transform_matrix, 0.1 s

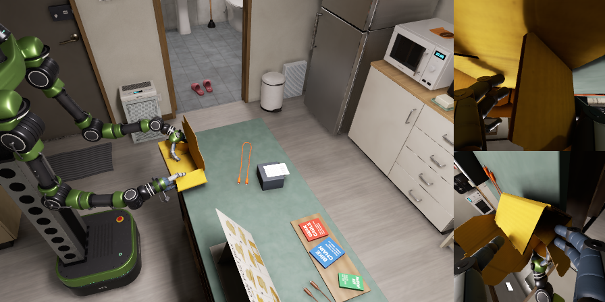R 590 -213 927, 72 52 -46, -61 18 -77, 81, tips 0 -50 145, 12 49 147, -12 48 147. L 654 6 865, 23 -74 -63, 96 29 0, 74, tips 0 48 145, 12 -47 145, -12 -40 146. Base. Camera 598 -1238 2064, 17 70 -69, 97 -25 -2
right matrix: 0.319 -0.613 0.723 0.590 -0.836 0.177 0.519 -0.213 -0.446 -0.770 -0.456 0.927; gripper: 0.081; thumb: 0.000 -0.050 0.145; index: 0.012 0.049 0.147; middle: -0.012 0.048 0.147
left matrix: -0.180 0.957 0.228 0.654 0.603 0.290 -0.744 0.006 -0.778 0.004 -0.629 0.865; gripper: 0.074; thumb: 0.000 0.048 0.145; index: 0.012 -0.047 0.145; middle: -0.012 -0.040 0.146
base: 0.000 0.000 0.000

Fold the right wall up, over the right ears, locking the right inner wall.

right matrix: 0.205 -0.684 0.700 0.595 -0.804 0.290 0.519 -0.217 -0.558 -0.670 -0.490 0.920; gripper: 0.078; thumb: 0.000 -0.049 0.145; index: 0.012 0.048 0.147; middle: -0.012 0.042 0.147
left matrix: -0.153 0.959 0.237 0.651 0.629 0.279 -0.726 0.007 -0.763 0.037 -0.646 0.849; gripper: 0.060; thumb: 0.000 0.043 0.145; index: 0.012 -0.040 0.146; middle: -0.012 -0.042 0.146
